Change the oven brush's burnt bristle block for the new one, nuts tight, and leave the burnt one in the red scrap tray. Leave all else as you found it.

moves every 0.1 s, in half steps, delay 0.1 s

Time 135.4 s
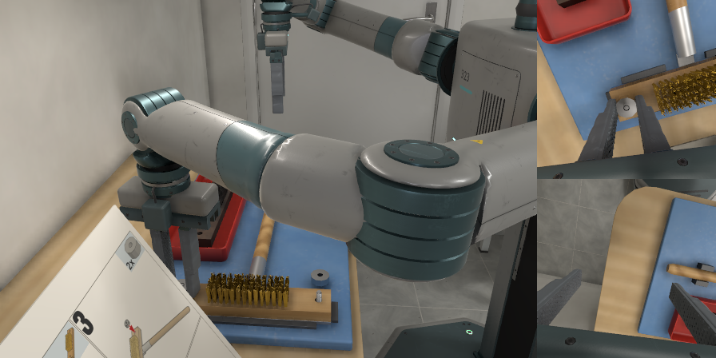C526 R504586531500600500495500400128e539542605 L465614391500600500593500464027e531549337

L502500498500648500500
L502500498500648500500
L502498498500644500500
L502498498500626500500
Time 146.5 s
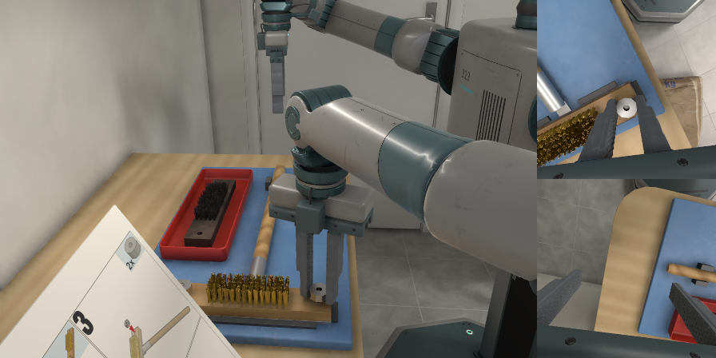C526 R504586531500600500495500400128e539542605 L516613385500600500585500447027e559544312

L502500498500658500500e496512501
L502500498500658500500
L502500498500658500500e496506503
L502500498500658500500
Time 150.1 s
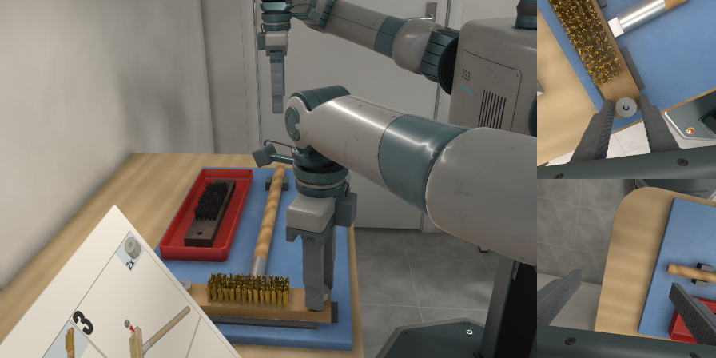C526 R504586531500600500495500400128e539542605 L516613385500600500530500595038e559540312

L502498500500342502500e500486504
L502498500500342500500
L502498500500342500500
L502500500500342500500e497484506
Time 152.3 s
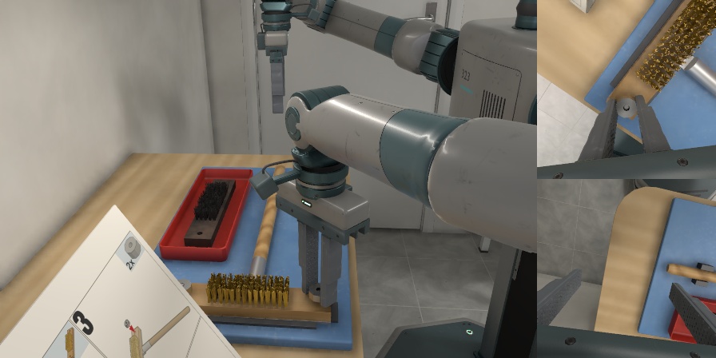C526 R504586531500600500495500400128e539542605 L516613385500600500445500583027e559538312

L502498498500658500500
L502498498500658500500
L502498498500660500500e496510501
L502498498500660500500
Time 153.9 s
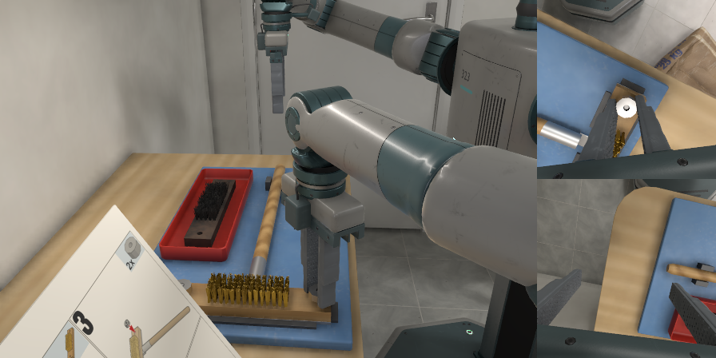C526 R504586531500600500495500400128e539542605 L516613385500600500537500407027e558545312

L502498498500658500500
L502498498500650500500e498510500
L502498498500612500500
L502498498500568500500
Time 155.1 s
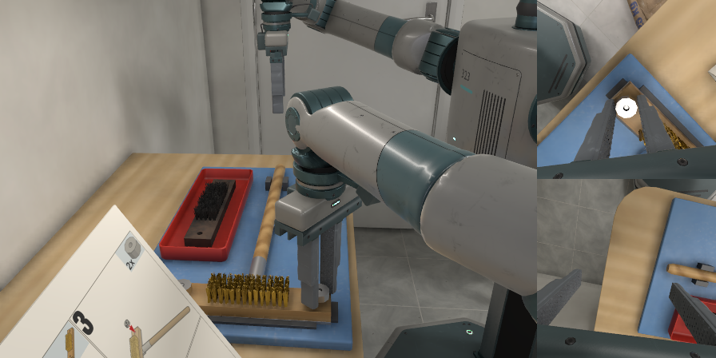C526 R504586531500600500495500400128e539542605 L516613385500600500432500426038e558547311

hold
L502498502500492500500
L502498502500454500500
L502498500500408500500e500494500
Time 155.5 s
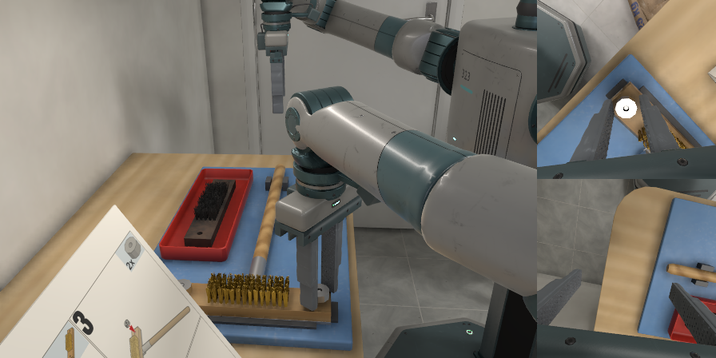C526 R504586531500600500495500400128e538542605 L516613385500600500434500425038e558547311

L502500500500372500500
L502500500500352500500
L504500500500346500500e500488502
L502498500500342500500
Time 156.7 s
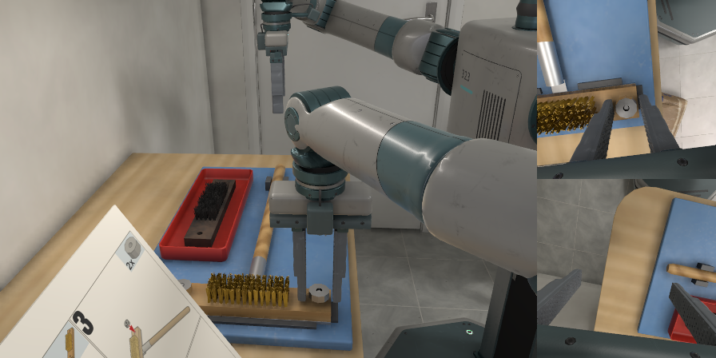C526 R504586531500600500495500400128e538542605 L516613385500600500600500501038e558543312

L502498500500342500500e500488502
L502498500500342500500
L502498500500342500500
L502500500500340500500e500488502
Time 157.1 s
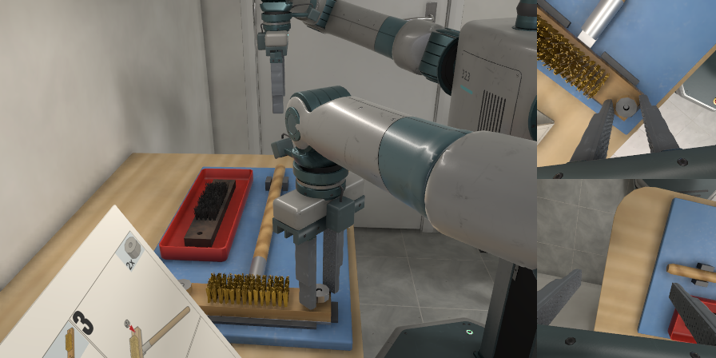C526 R504586531500600500495500400128e539542605 L516613385500600500566500575038e559541312

L502500500500340502500
L502498500500342502500
L502498500500342502500e500486504
L502498500500342500500
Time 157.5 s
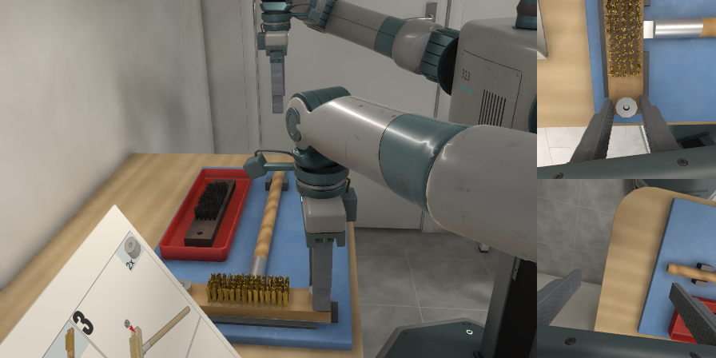C526 R504586531500600500495500400128e539542605 L516613385500600500489500599038e559539312

L502498498500342500500
L502498498500342500500e500486504
L502498498500342500500
L502498500500348500500
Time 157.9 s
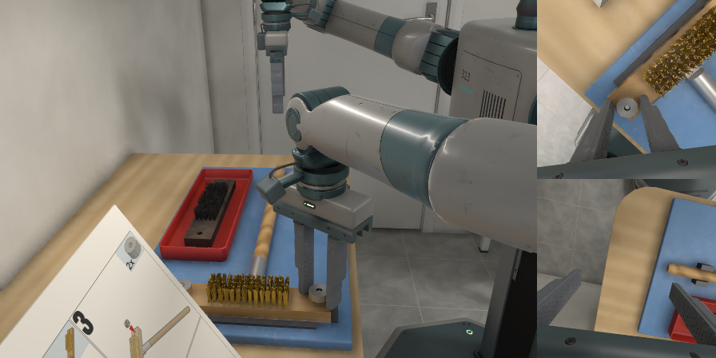C526 R504586531500600500495500400128e539542605 L516613385500600500419500559038e559537312

L502498500500388500500
L502500500500432500500
hold
L502498500500490500479
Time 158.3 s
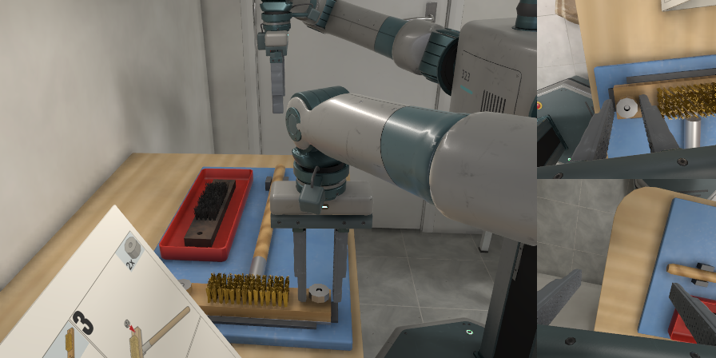C526 R504586531500600500495500400128e538542605 L516613385500600500400500505038e559536313

hold
hold
hold
L502498500500508500500
L502498500500546500500e498498502
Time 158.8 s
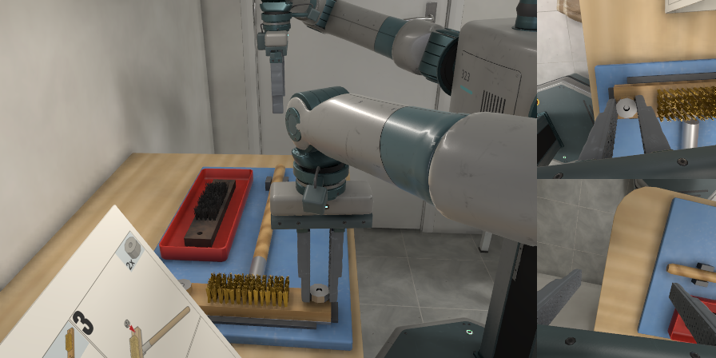C526 R504586531500600500495500400128e538542605 L516613385500600500400500502027e559536313

L502498500500592500500
L502498500500628500500
L502498500500648500500e496512500
L502498500500654500500
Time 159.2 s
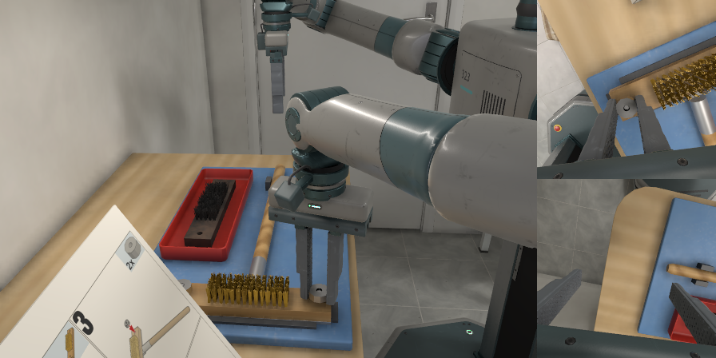C526 R504586531500600500495500400128e539542605 L516613385500600500411500546027e559536313

L502498500500658500500
L502498500500658500500e496514500
L504498499500658500500
L504498499500658500500e498510500
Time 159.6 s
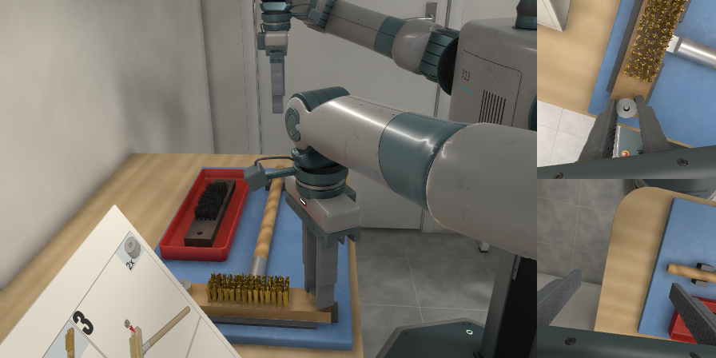C526 R504586531500600500495500400128e539542605 L516613385500600500474500596027e559539312

L504498499500658500500
L504498499500658500500
L502498498500658500500e498510500
L502498498500658500500
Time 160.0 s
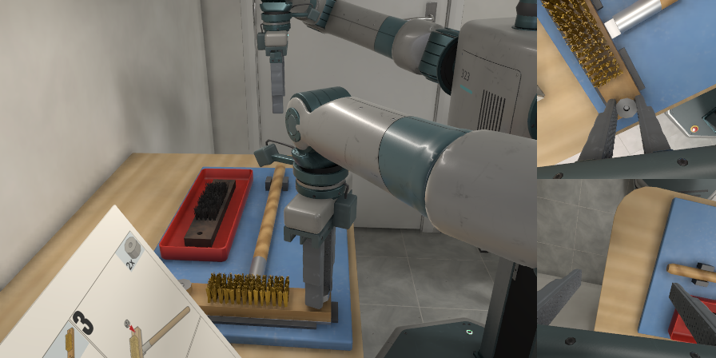C526 R504586531500600500495500400128e539542605 L516613385500600500553500585027e559540312

L502498498500658500500
L502498498500660500500e496510501
L502498498500660500500
L502498498500658500500
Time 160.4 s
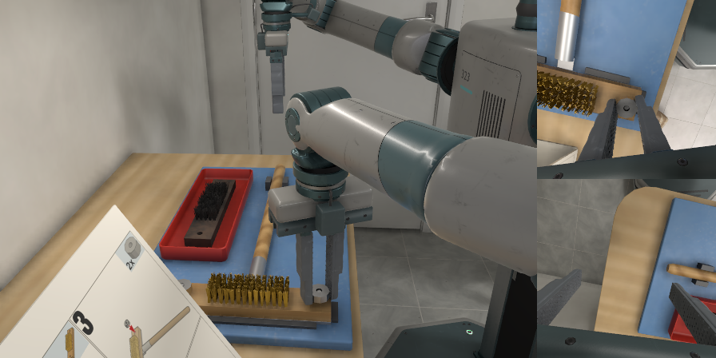C526 R504586531500600500495500400128e539542605 L516613385500600500599500517027e559542312

L502498498500658500500e498508500
L502498498500658500500
L502498498500658500500
L502498498500658500500e498508500
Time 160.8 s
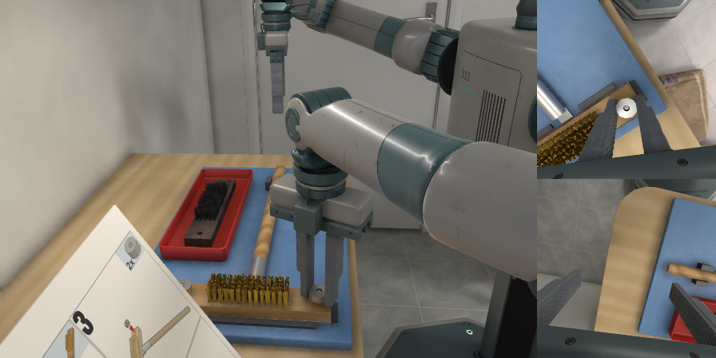C526 R504586531500600500495500400128e539542605 L516613385500600500579500438027e559544312

L502498498500658500500
L502498498500660500500
L502498498500660500500
L502498498500660500500e498510500
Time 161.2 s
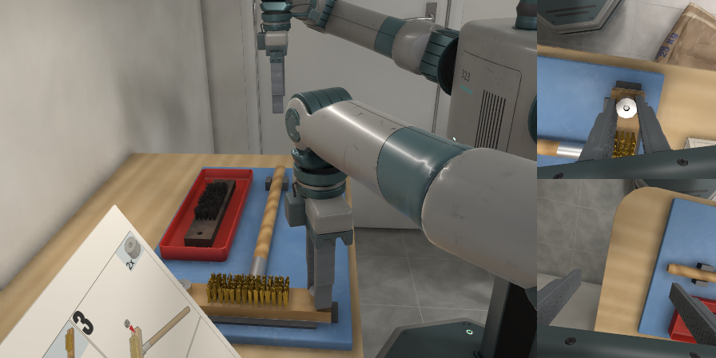C526 R504586531500600500495500400128e539542605 L516613385500600500507500400027e558545312

L502498498500650500500
L502498500500612500500
L502498500500566500500
L502498500500530500500
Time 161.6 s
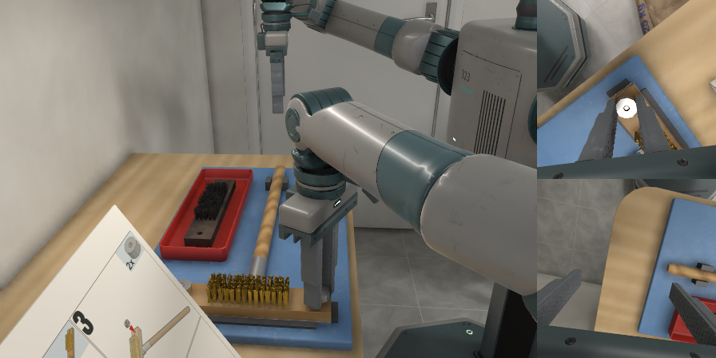C526 R504586531500600500495500400128e539542605 L516614385500600500439500421027e558547311

hold
hold
hold
hold
L502498500500500500511
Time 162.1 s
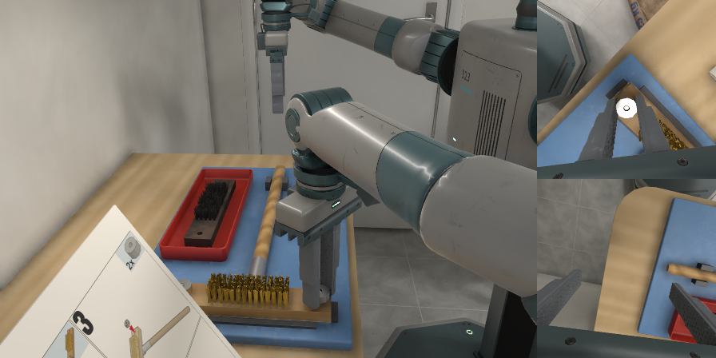C526 R504586531500600500495500400128e538542605 L516614385500600500433500426027e558547311

hold
hold
hold
L502498498500492500500
L502498498500454500500
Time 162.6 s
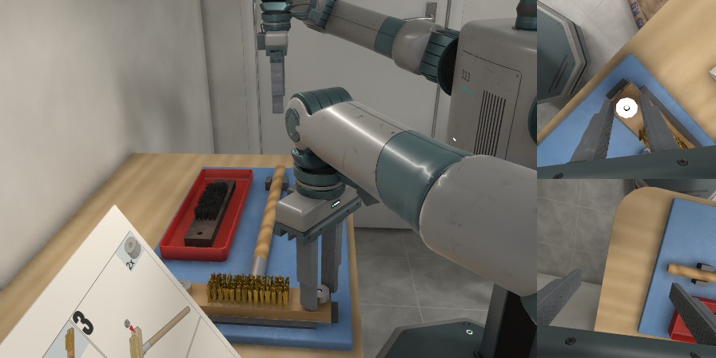C526 R504586531500600500495500400128e538542605 L516613385500600500433500426038e558547312

L502498498500408500500e502492498
L502498500500372500500
L502498500500352500500
L502500500500346500500e500492500
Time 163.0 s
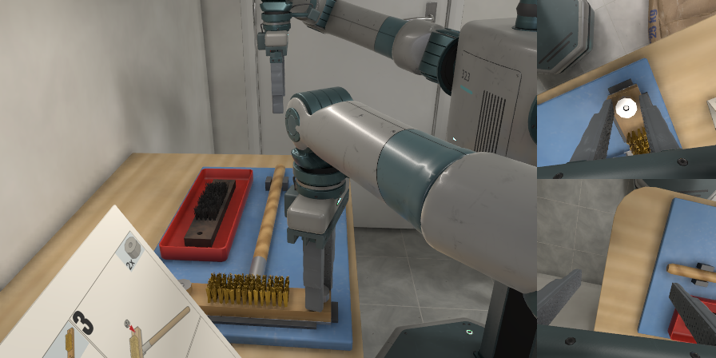C526 R504586531500600500495500400128e538542605 L516613385500600500472500404038e558546311

L502500500500344500500
L502500500500342500500e500486502
L502498500500342500500
L502498500500342500500
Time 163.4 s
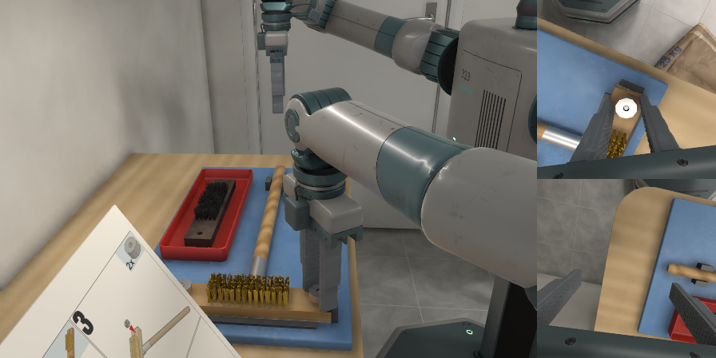C526 R504586531500600500495500400128e539542605 L516614385500600500551500414038e558545312

L502498498500342500500e502488500
L502498498500342500500
L502498500500342502500
L502498500500342502500
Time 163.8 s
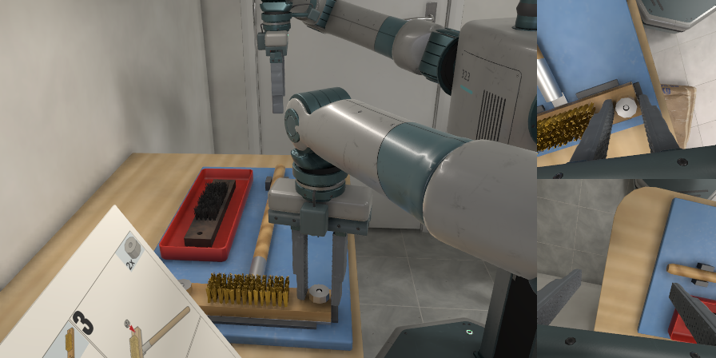C526 R504586531500600500495500400128e539542605 L516613385500600500598500480038e559543312

L502498500500342502500e500490502
L502498500500340500500
L502498500500340500500
L502498500500340500500e500486502
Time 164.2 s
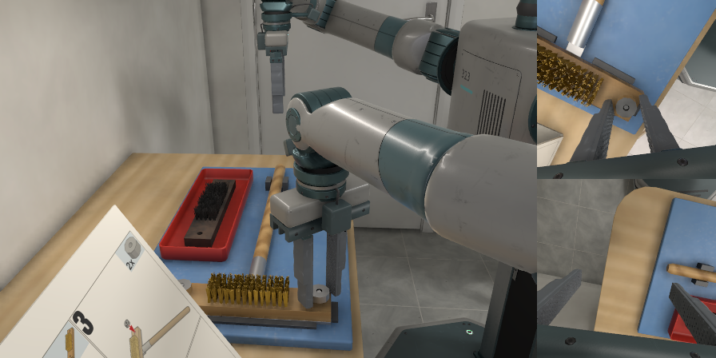C526 R504586531500600500495500400128e539542605 L516613385500600500580500560038e559542312

L502498498500342500500
L502498498500342500500
L502498500500342500500e500488502
L502500500500342502500
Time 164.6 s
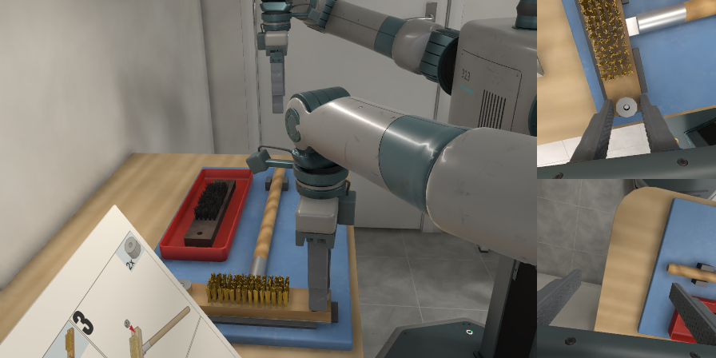C526 R504586531500600500495500400128e539542605 L516613385500600500510500600038e559540312

L500498500500342502500
L502498500500342500500e500486504
L502498498500342500500
L502500498500342500500
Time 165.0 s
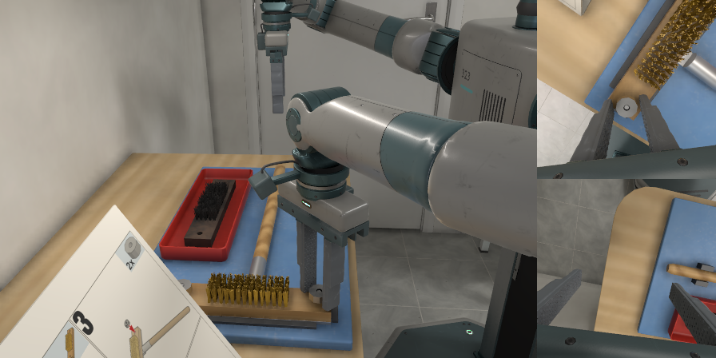C526 R504586531500600500495500400128e539542605 L516613385500600500433500574038e559538312

L502498500500350500500e497486506
L502498500500388500500
L502498500500432500500
hold
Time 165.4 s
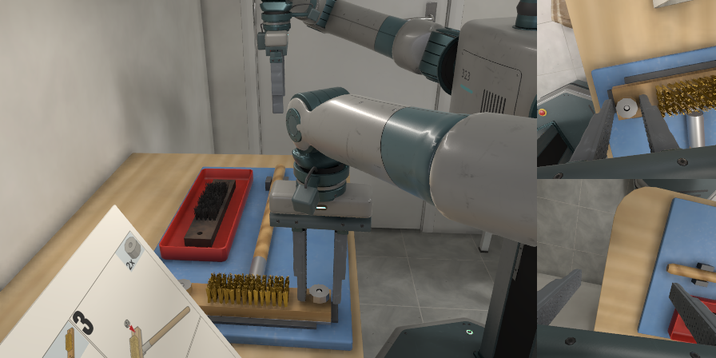C526 R504586531500600500495500400128e539542605 L516613385500600500401500510038e559536313

L502498500500490500479
hold
hold
L502498500500500500500
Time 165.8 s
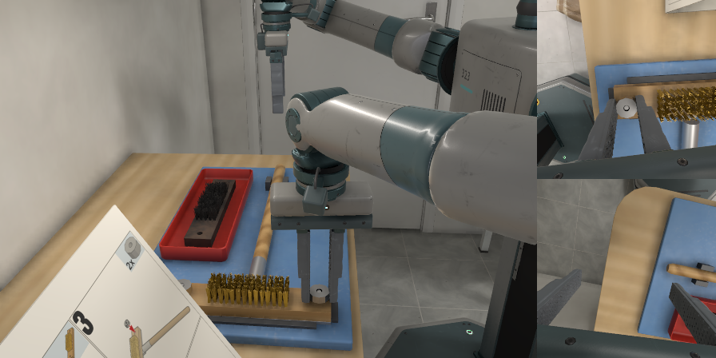C526 R504586531500600500495500400128e539542605 L516613385500600500400500502027e559536313

L502498500500508500500
L502498500500546500500
L502498500500592500500
L502498500500628500500e496510501
L502498500500648500500
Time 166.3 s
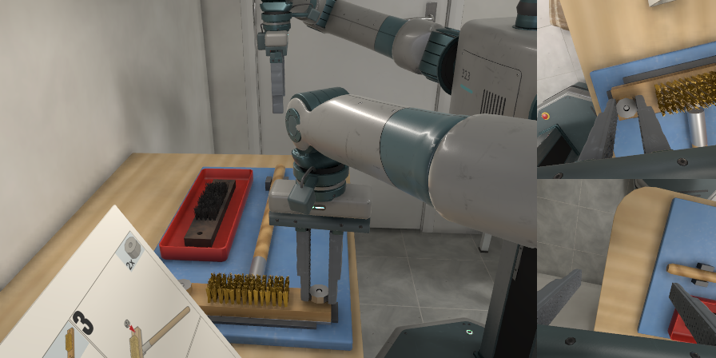C526 R504586531500600500495500400128e539542605 L516613385500600500404500528027e559536313

L502498500500654500500
L502498500500656500500e498512498
L504498500500658500500
L504498499500658500500
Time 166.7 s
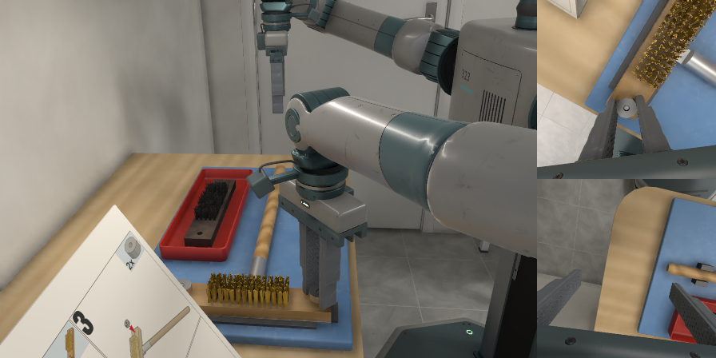C526 R504586531500600500495500400128e539542605 L516614385500600500454500589027e559538312

L504498499500658500500e498510500
L504498499500658500500
L504498499500658500500
L502498498500660500500e498512498
